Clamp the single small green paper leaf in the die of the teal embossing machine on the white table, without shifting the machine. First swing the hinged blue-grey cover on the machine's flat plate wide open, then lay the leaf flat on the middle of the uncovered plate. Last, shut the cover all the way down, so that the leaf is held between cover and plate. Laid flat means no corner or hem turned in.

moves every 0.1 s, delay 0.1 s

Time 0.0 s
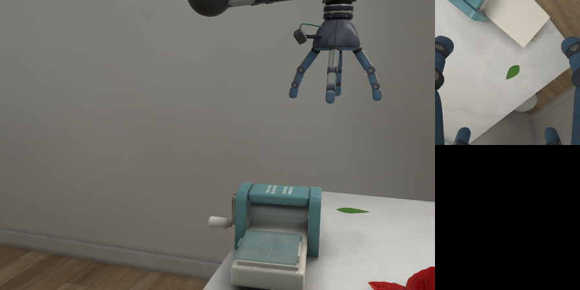C511 R562520487500600500532500595150t500414647i586500647m500586647r414500647e497470479

hold
R495503496500501498500t500504500i496500500m500496500r504500500
R487507489500502496500t500507500i493500500m500493500r507500500
R476513481501502493500t500510500i490500500m500490500r510500500
R467518474501503490500t500510500i490500500m500490500r510500500
R461521470500505489500t500509500i490500500m500490500r510500500
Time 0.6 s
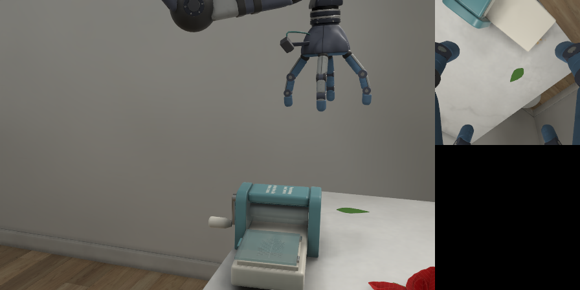C511 R556523481508600501535496594138t500423647i577500647m500577647r423500647e489477477

R461521469499505488500t500507500i489500500m500489500r511500500
R462521470499504488500t500505500i489500500m500489500r511500500
R462521471498504489500t500505500i489500500m500489500r511500500
R463520472497505489500t500506500i489500500m500489500r511500500
R464519472497505489500t500507500i489500500m500489500r511500500
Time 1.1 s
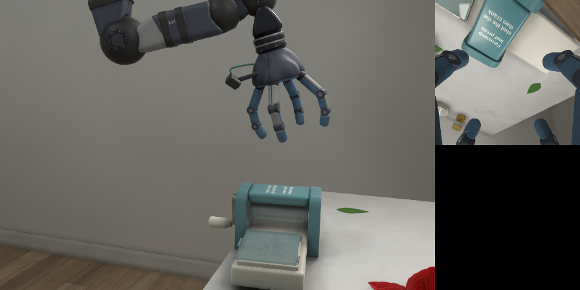C511 R535535464530595497541490591112t500433647i561500647m500561647r439500647e456493471

R466518474496504490500t500508500i489500500m500489500r511500500
R469517474495504491500t500509500i489500500m500489500r511500500
R469517473495505491500t500509500i488500500m500488500r512500500
R468517473494505491500t500509500i488500500m500488500r512500500
R468518474492505492500t500508500i488500500m500488500r512500500
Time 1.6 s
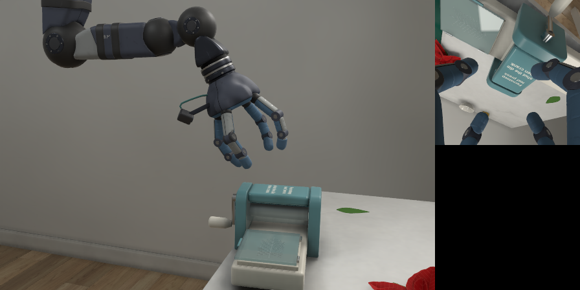C511 R518544450546588488546488588083t500446647i545500647m500545647r455500647e427495475

R469518474491505492500t500509500i488500500m500488500r512500500
R472516477492505493500t500510500i494500500m500494500r506500500
R478512483493504495500t500511499i494500499m500494499r506500499
R486507489495503498500t500512499
R494503494t500504499i495500499m500496499r504500499
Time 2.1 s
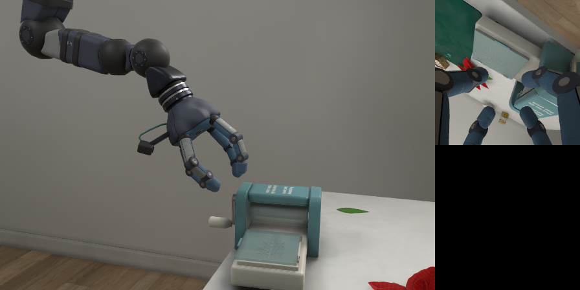C511 R504552438555579473552494585056t500461647i532500647m500533647r467500647e412490485

R499501498t500510497i482500494m500482494r518500494
Rt500501500i499500500m500499500r501500500
Rt500503501i503500501m500503501r497500501
R502504497t500499501i505500502m500504502r496500502
R507511490499501500500t500509497i489500495m500488495r512500495
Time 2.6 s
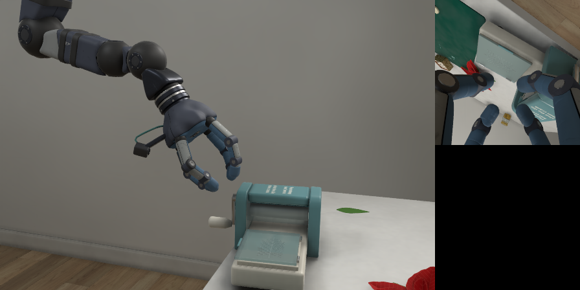C511 R503552437554579471553495585044t500468646i527500646m500528646r472500646e411490486

R512518483498501501500t500501501i503500501m500502501r498500501
R514525478497501502500t500500501
R513529477i509500503
R509528482498500501500
R505524489m500502500r498500500
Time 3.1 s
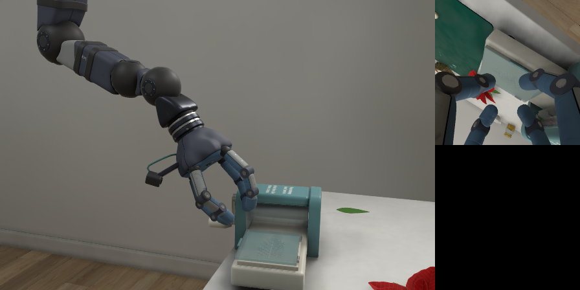C511 R510565427553579468554498584043t500470646i530500646m500529647r471500647e422493482

R503520494
R504515496
R505508498
R506502499499499501500
R505499500499498501500
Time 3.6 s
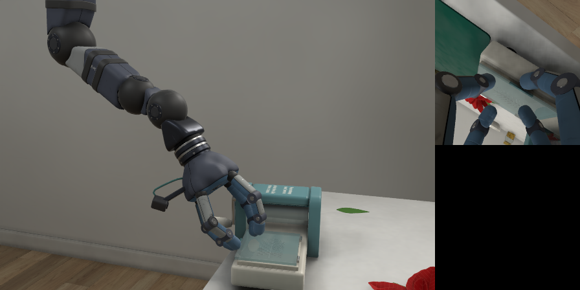C511 R512573424552579467554500584045t500470647i530500647m500530647r470500647e428495478

R505496500499497501500
R508493499497495501500
R510489499496494502500
R511484499496493502500i494502499
R512480499496493502500i494502499
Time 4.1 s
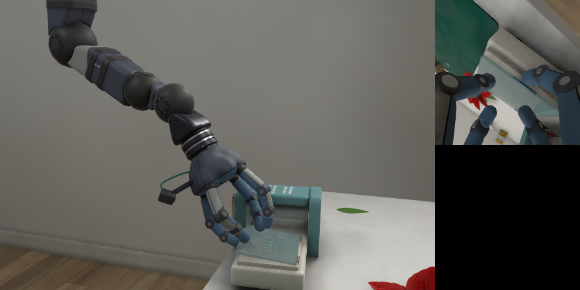C511 R516569424552579468546506589045t500470647i534499647m500530647r470500647e429495477

R512476499496493502500i495501499
R516473499496492502500
R519474498497492502500
R523476496497493502500
R527480495497494502500i500500499
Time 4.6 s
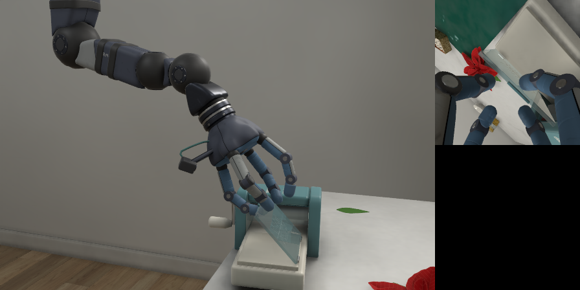C511 R524556424554579470533514594045t500470647i529501646m500530647r470500647e432495475

R528485495498494501500i501499500
R529490494499495501500i502499500
R528495494499496501500
R528498494
R521498495500499500500
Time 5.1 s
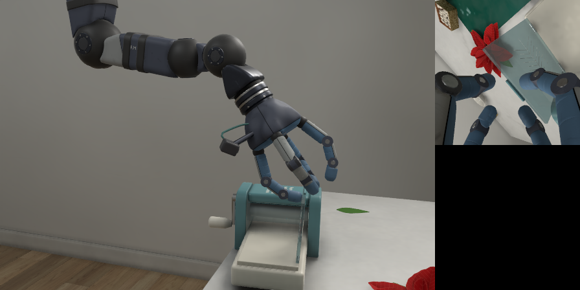C511 R540550421555579472523518596045t500470647i530500646m500530647r470500647e444495469

R512493497
R502489500
R497485501
R497486501
R498493500
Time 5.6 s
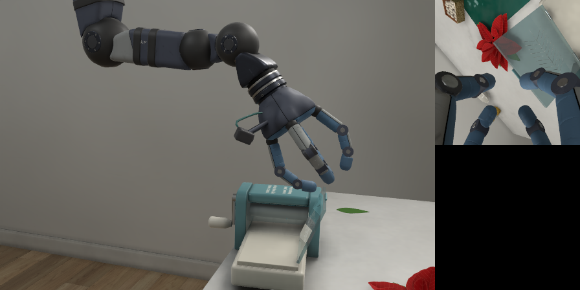C511 R543544420555579472523517596045t500470647i530500646m500530647r470500647e449494466

hold
hold
hold
B501502500
B505509500
B511519500
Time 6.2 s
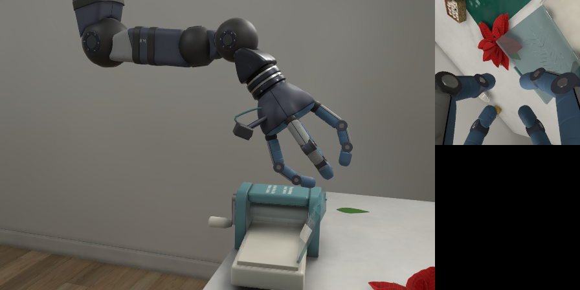C511 R543544420555579473523517596045t500470647i530500646m500530647r470500647e449494467

B517530500
B523539501
B527546501
B530551501
B531554500
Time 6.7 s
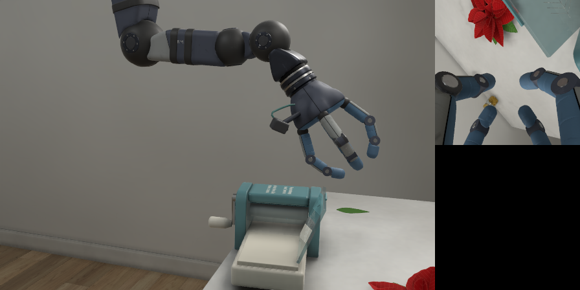C511 R561544435555579473523517596045t500470647i530500646m500530647r470500647e464494480

B532555500
B531554501
B529550501
B526545500
B522537500
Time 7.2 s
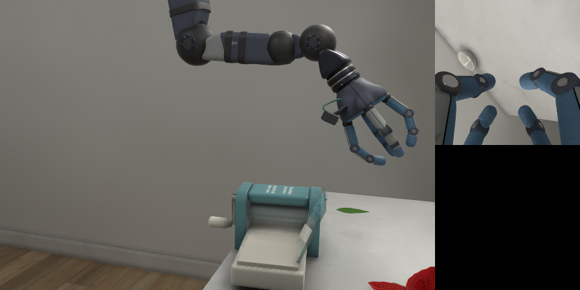C511 R586544458555579473523517596045t500470647i530500646m500530647r470500647e489494502

B516528501
B510518501
B505508500
hold
hold
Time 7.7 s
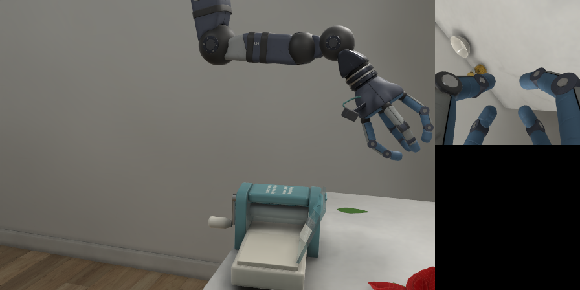C511 R596544467555579473523517596045t500470647i530500646m500530647r470500647e501494513

hold
hold
R497504507502500503500
R494509515505500506500
R492514523508500510500
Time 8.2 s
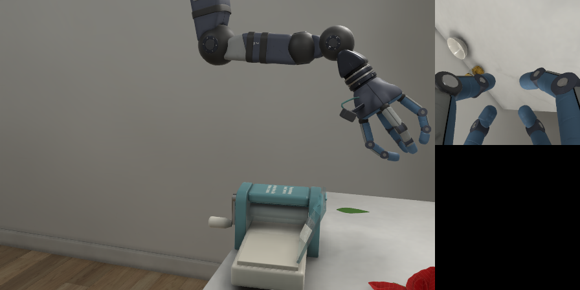C511 R595545468553581475522516596045t500470647i530500646m500530647r470500647e501494513

R489518529510500513500
R488520532510501515500
R488521532510501516500
R490520532509500516500
R488520532508500516500
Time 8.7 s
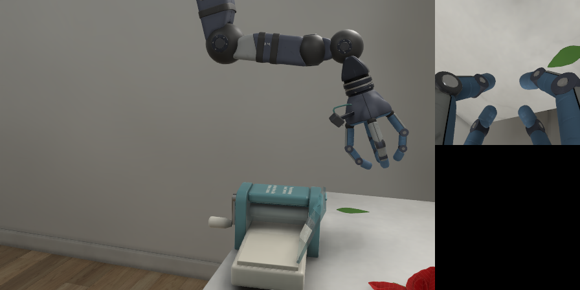C511 R588556485530595489521504598045t500470647i530500646m500530647r470500647e505494513

R488520533507501516500
R489519532506501516500
R492515526504501513500
R493511518503501510500
R496506510
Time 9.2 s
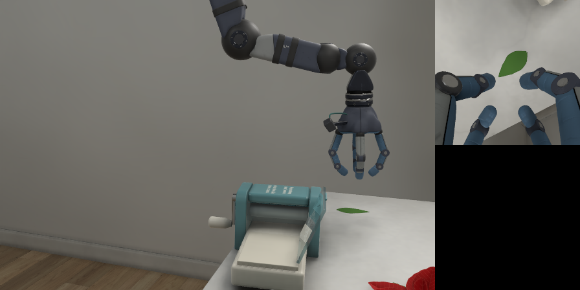C511 R582566501503600499522500598045t500470647i530500646m500530647r470500647e514491514

hold
hold
hold
hold
hold
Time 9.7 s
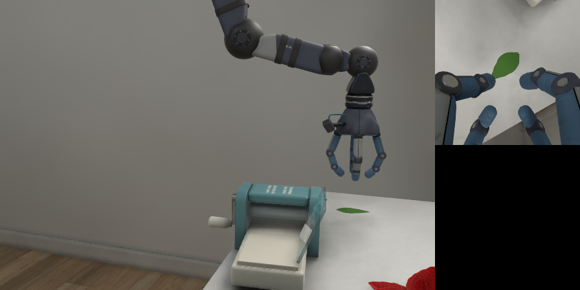C511 R581567503500600500522500597045t500470647i530500646m500530647r470500647e516491514

R500508499
R500517498
R500524497
R500528497
R499527497
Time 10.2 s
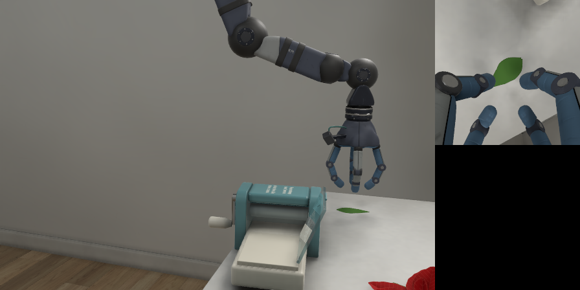C511 R581575502500600500522500598045t500470647i530500646m500530647r470500647e518490513

R500523498500500500500
R500518499
R500514500
R499511500
R501508500
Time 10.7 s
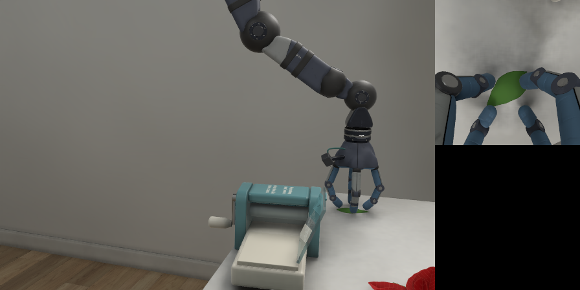C511 R581586501500600500522500598045t500470647i530500646m500530647r470500647e525487511

R500505500
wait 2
Rt500501501m499499501r500500501
Rt500500501m499500500
R499504500t500503499i495500499m499495499r505500499
Rt500506498i491500498m499491498r508500498
Rm500492498
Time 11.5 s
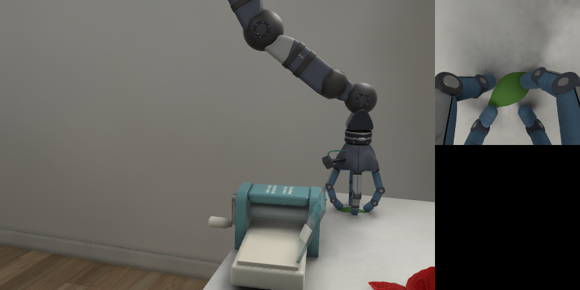C511 R581587501500600500522500598043t500471646i531500646m500529646r471500646e527486511

hold
Rt500503500i496500499m500496499r504500499
Rt500496502i504500502m500506502r494500502
Rt500495503i506500503r493500503
Rt500493503i507500503r492500503
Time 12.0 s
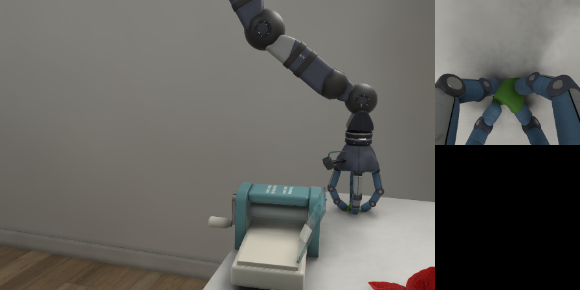C511 R582587501500600500522500598029t500477645i523500644m500522645r478500644e527486511

R497502501i507500503m500505502r493500503
R497501500t500493502i506501502r494500502
R497498500m500503501r494500502
R497493500m500501500
R499487500t500501500r499500501
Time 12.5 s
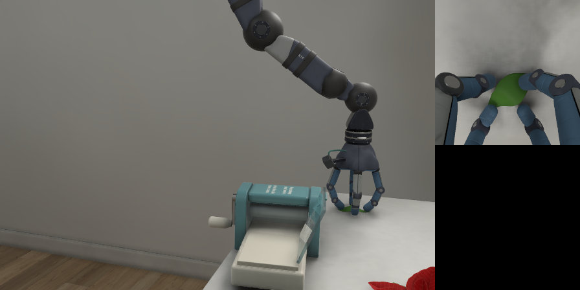C511 R581586501500600500522500598044t500469648i530500647m500529647r470500647e526487511

R500484500t500503499i498500500m500499500r503500499
R501480500i497500499m500499500
R500476500t500502499r503500499
R500471500r502500499
R499468500
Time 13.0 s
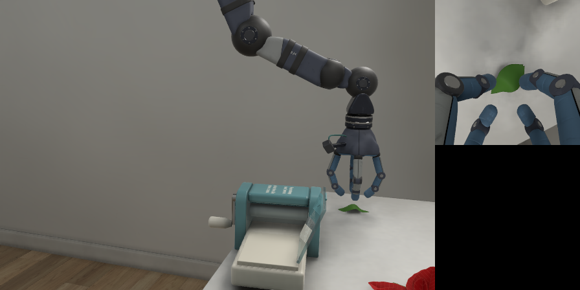C511 R581576501500600500522500598041t500471647i529500647m500528647r471500647e520490513

R500464500
R501462500
R500467500
R499475501
R500486500
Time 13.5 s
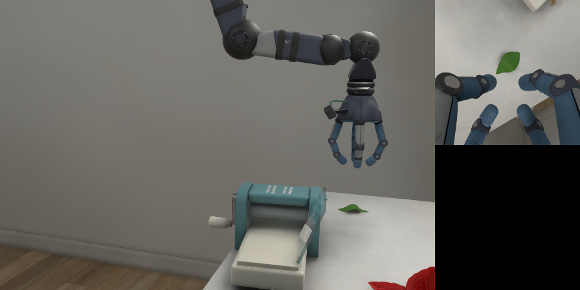C511 R581557501500600500522500598041t500472647i528500647m500528647r472500646e515491514

hold
hold
hold
R500509500t500498500i502500500m500502500r498500500
R500519500
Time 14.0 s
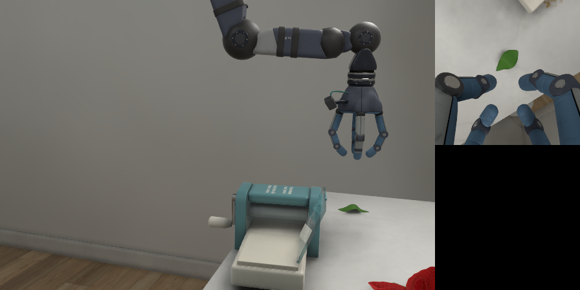C511 R581554501500600500522500598041t500472647i528500647m500528647r472500646e515491514

R500528500r498500500
R500533500
R500534500
R500531500
R500528500
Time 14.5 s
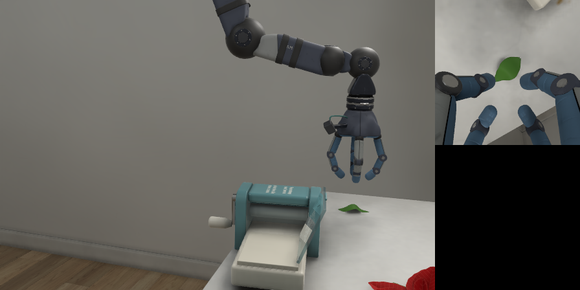C511 R581569501499600500522500598045t500470647i530500647m500530647r470500647e517490513

R499525500
R500521500
R500517500
R500514500
R500512500
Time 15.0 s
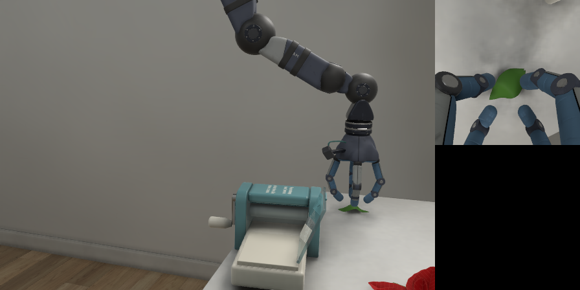C511 R581582501500600500522500598045t500470647i530500647m500530647r470500647e523488512

R500510500
R500507500
R500505500500501500500
hold
Rm499501500
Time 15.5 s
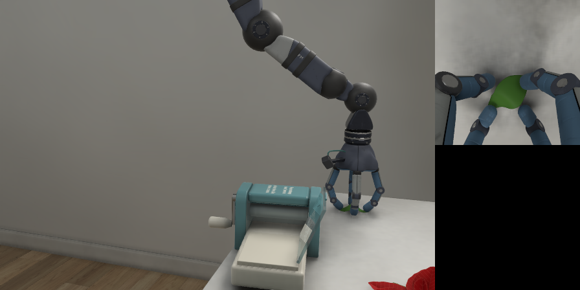C511 R581587501500600500523500597044t500470647i530500646m501530647r470500646e527486511

Ri501499500
Rr499500501
hold
Rt500501500i499500500m499499500r500500501
Rm500498500r501500500
Rt500505498i493500498m500493498r506500498
Rt500506498i492500497m500492497r508500497
R499502500i493500498r507500498
Rm500496499
